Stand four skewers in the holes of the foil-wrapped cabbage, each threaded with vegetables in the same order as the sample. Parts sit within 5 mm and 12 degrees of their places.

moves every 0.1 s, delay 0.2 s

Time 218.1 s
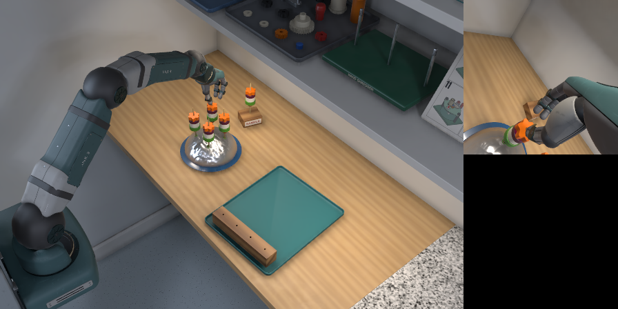C544 R486784606501600501555498584024t515527624i521567626m504566625e427702510

hold
hold
hold
R499494499t500494500i500506500m500506500
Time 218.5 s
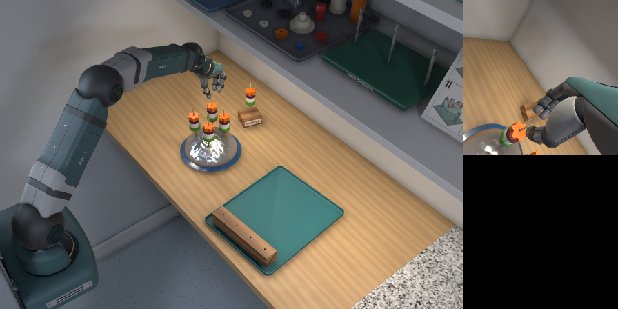C544 R486780605501600501555498584024t515527624i521567626m504566625e426700508

R498489495t500482500i500518500m500517500
R494490486i500516500m500517500
R490495476500501500500m500511500
R485498464
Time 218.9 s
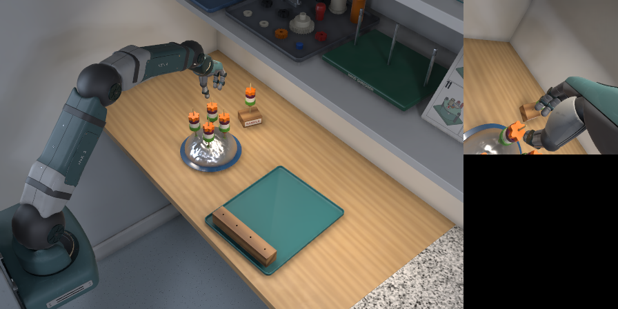C544 R485777603501600501555498584052t515514624i521581626m504581625e425697506

R482500456500502500500
R480501452
R479501451500502500500
R479501452499502500500
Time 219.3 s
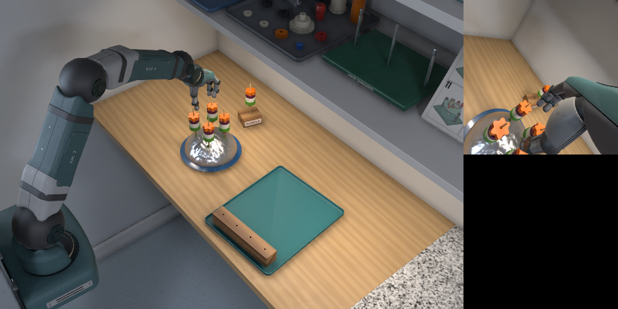C544 R477776586502600502557497582059t515510624i521584626m504584625e418685494

R480501451499502501500
R480502451499502501500
R480502452499502500500
R481501454499502500500
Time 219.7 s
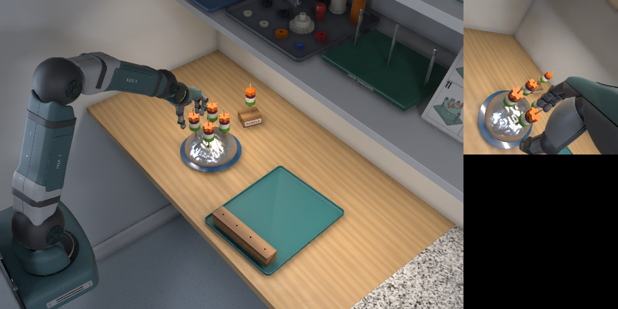C544 R468777566502600502559497581060t515509624i521584626m504584625e410676480

R482501457499503501500
R487501467
R492500479
R497501490500501500500
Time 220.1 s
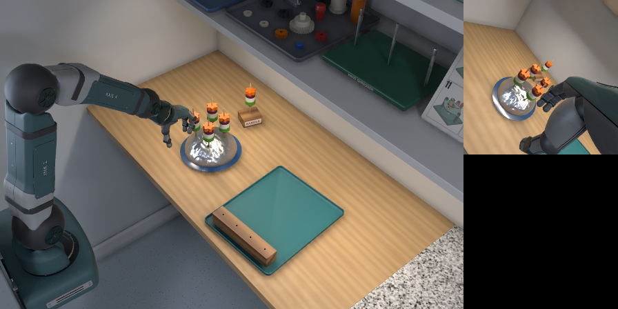C544 R461777548502600502562497578060t515509624i521584626m504584625e402671468

hold
hold
hold
R503501508499499500500t500513500i500489500m500488500
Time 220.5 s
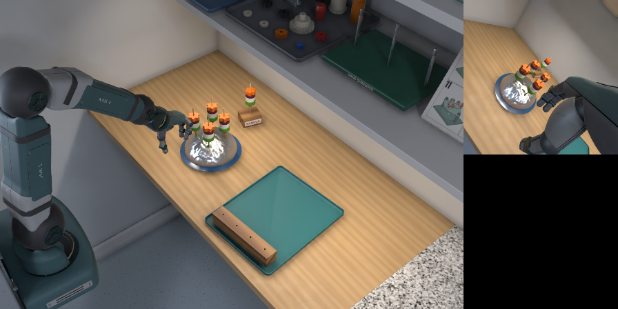C544 R460778546502600502563497578060t515509624i521584626m504584625e401671466

R506501517
R511501532500498500500t500512500i500488500m500488500
R515501544500497500500t500509500m500495500
R518501550500496500500t500502500i500494500m500495500
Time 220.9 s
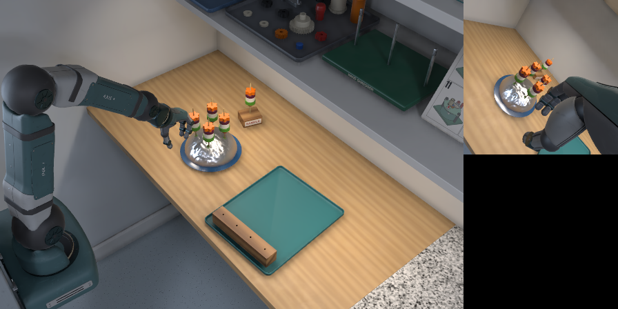C544 R462778553501600502561498579036t515521624i521573626m504572625e404672471

R519502552500497500500t500502500m500496500
R519501553501497500500m500499500
R518501553501497500500t500504499i500496499m500499499
R518501554501497499500t500501500i500498500m500499500
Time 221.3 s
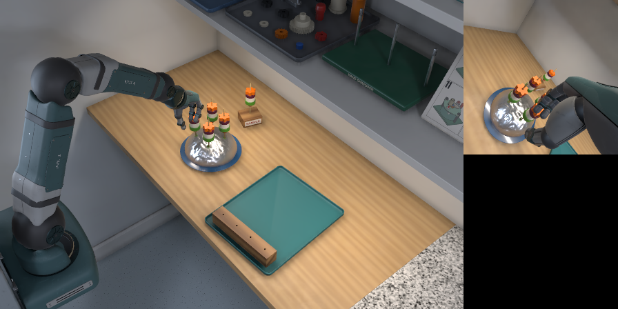C544 R470779574501600501557499582027t515525624i521567626m504568625e414680486

R518501553t500503499i500497499m500498499
R518501550501498500500t500499500i500501500m500501500
R516502544t500500501m500499500
R511508531501499499500t500500501m500500501
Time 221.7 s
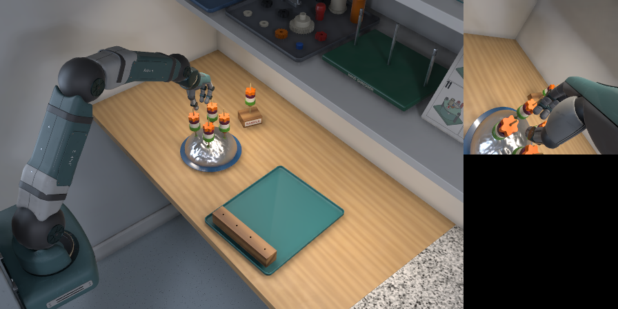C544 R478779596501600501554499584023t515528624i521564625m504567625e422691501

R506513518501499499500
R502516507
R501516502
R500511500
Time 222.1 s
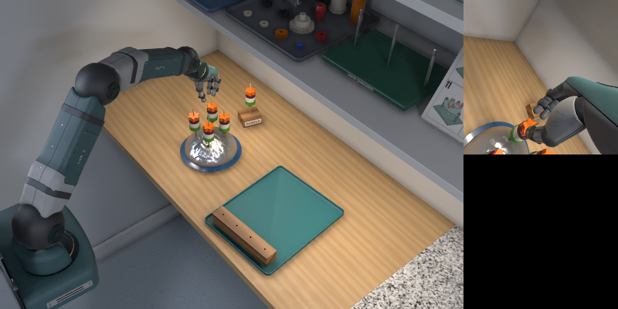C544 R482784605501600501553499585024t515528625i521566625m504567626e425699508

hold
hold
hold
hold
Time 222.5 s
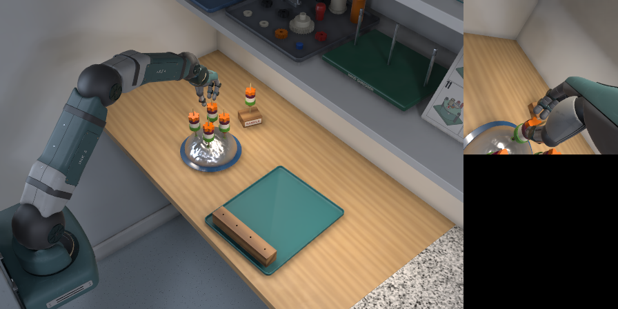C544 R481787605501600502553498585023t515528625i521566625m504567626e426700509

R498499494
R496499489
R497499491
R499498497
R501486502
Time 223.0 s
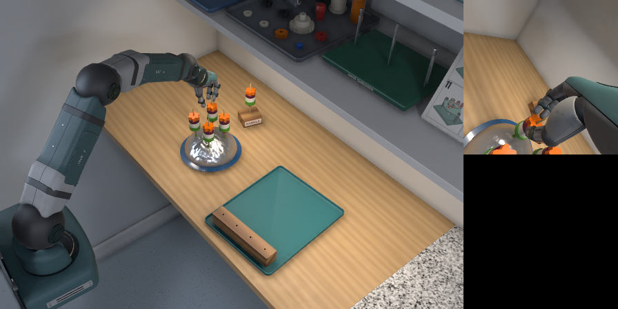C544 R480787602501600502553498585023t515528625i521566625m504567626e425698507

R501475503
R501479501
hold
R501500501
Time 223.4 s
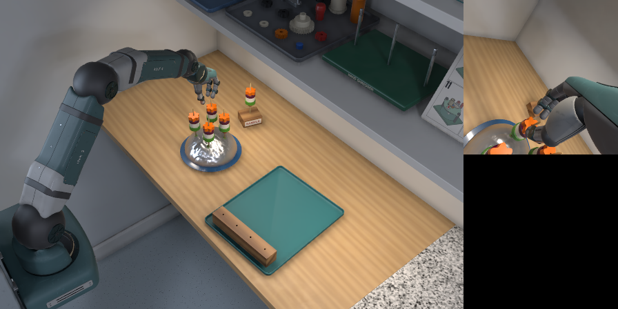C544 R481780603502600502553498585023t515528625i521566625m504567626e424696506

hold
hold
R499494498t500490500i500511500m500510500
R498489494t500482500i500519500m500516500
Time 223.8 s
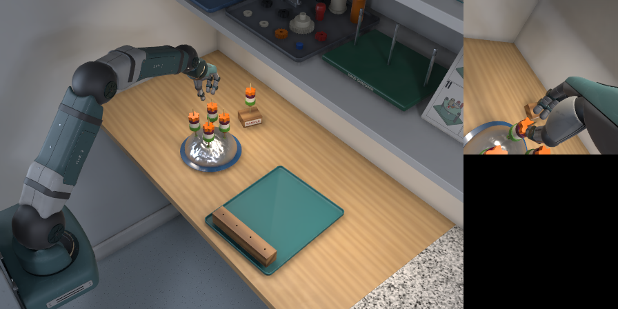C544 R481779603501600502553498585023t515528625i521566625m504567626e424696506

R493491482500501500500i500516500m500515500
R489496469
R485499457500502500500
R482500450500503500500
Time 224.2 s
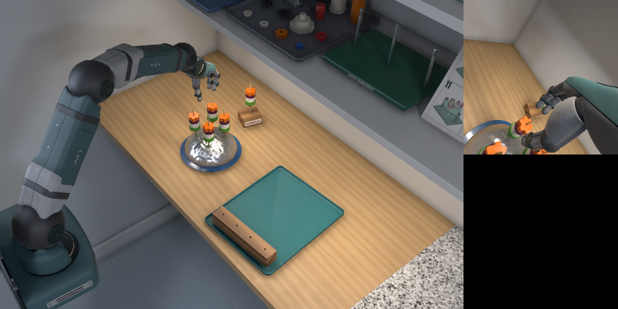C544 R479776598501600502554498584056t515512625i521583625m504582626e421690500

R481501446
R481501445499503500500
R481502446499503501500
R481502446499503501500
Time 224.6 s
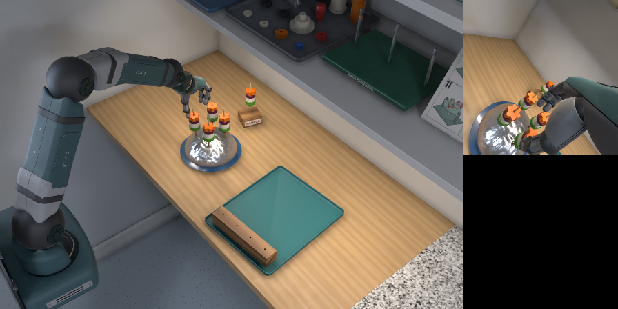C544 R471777577502600502556497583059t515510625i521584625m504584626e413679485

R482502447499503500500
R483501450499503500500
R487501461499503501500
R492501474
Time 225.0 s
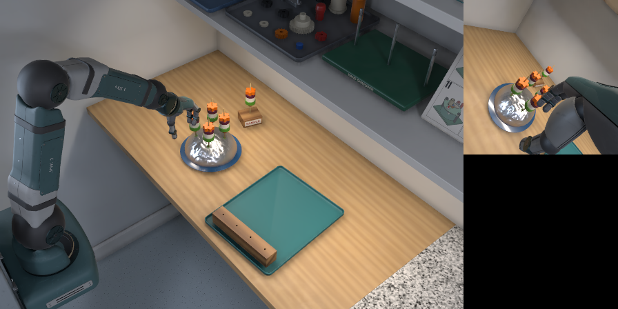C544 R463777555502600502560497580059t515510625i521584625m504584626e404672471

R497501488499501501500
R500501496
hold
R501501500500500500500
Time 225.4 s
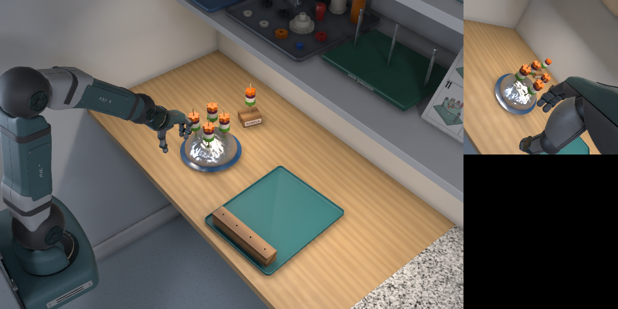C544 R459778546501600502562498578059t515510625i521584625m504584626e401671466

hold
R500500500
R500500501t500506500i500494500m500494500
R502500507500499500500t500512500i500488500m500488500
R504500516500498500500t500512500i500488500m500487500
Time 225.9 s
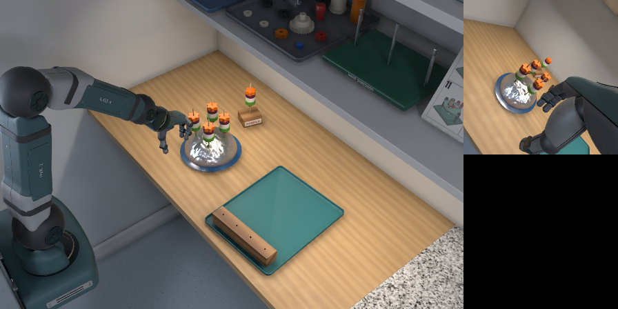C544 R460778546501600502562498578059t515510625i521584625m504584626e401671466

R507501531500497500500t500511500i500488500m500488500
R509501544500496500500t500503500i500495500m500494500
R511502551500495500500t500503500i500496500m500497500
R511502553500496500500t500501499m500498499
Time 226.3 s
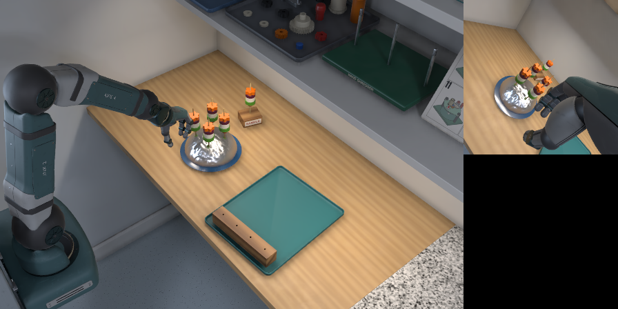C544 R462778555501600501560498580030t515523625i521569626m504568626e406673474

R511501553501496500500t500505499i500496499m500498499
R511501553501496499500t500502500i500499500
R510501550501497499500t500504500i500498500
R509503544501497500500t500499500i500501500m500501500
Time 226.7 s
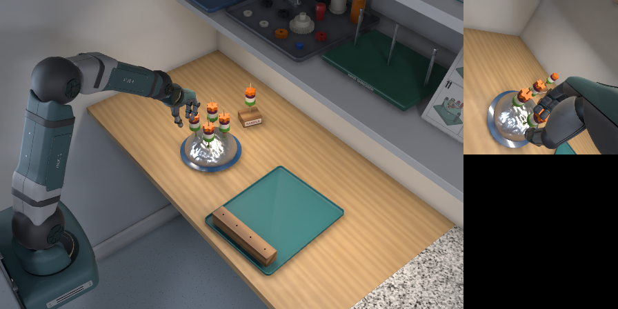C544 R467779577501600501555499584024t515526624i521565625m504566625e414681489

R506508530t499500500
R503514516t500499500i500501500
R501517506
R500516502
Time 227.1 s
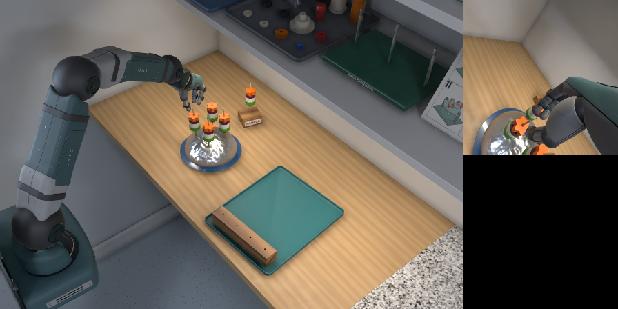C544 R471781593501600501552499586024t515527624i521566625m504566625e418688499

R500510500
hold
hold
hold
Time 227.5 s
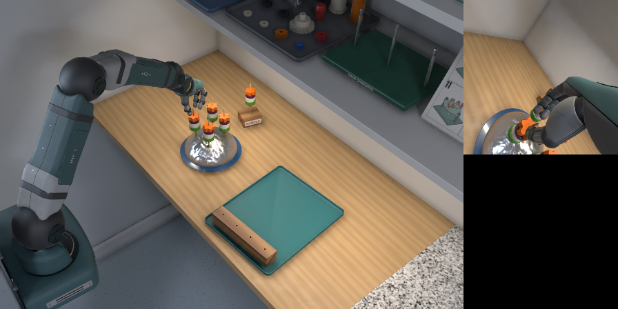C544 R471787594501600502552498586024t515527624i521566625m504566625e419690501

R500500500
hold
R500500501
R504500505
R508500509
R507500507
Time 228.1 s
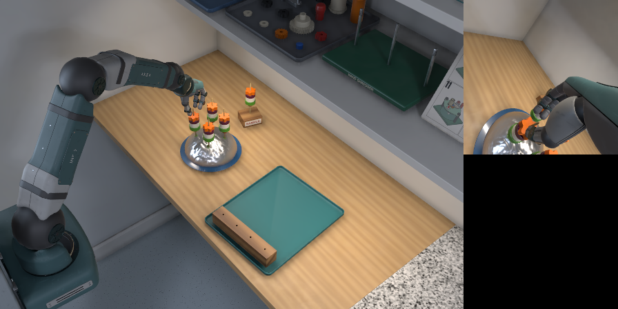C544 R471787594501600502552498586024t515527624i521566625m504566625e420690501

R503498503
R499485499
R499475498
R507480506
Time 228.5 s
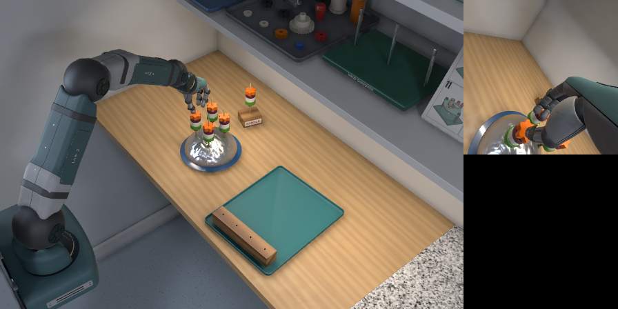C544 R473786596501600501552498585024t515527624i521566625m504566625e420691502

R516492517500501500500
R522500523
R521503522500501500500
R513514512
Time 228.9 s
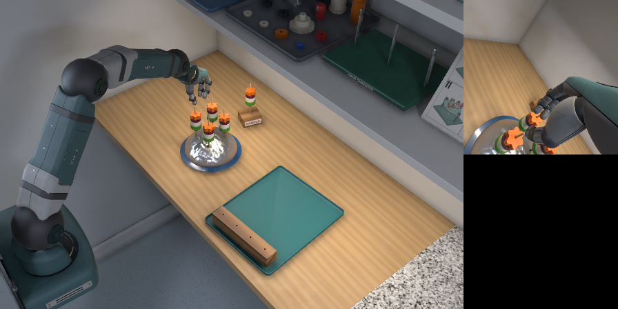C544 R477779600501600502552498585024t515527624i521566625m504566625e422694505

R505524503
R498520494
R495507489
R496500491
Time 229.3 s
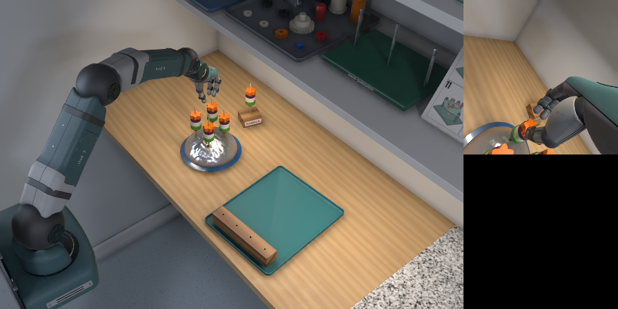C544 R482786605501600501553498585024t515527624i521566625m504566625e425699508

R499497497
R501487502
R501475503
R500479501
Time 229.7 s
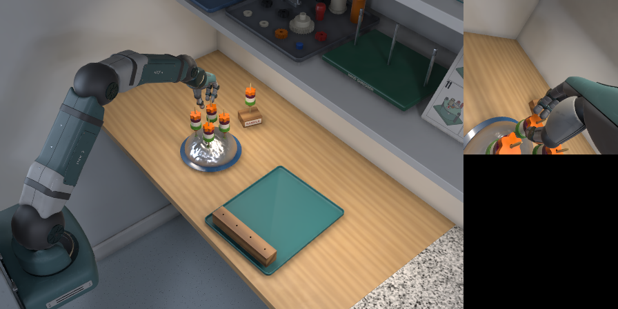C544 R480786602501600502553498585024t515527624i521566625m504566625e424697507

hold
R501500501
hold
R500499499t500494500i500507500m500507500
